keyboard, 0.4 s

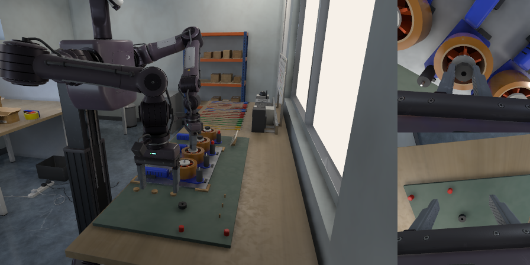R -112 372 638, 0 100 0, -97 0 23, 84. L -31 454 1132, 0 100 0, -31 0 95, 27. Base. Camera 551, 0 32 95, 100 1 0

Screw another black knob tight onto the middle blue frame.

L> w1 e8 z12
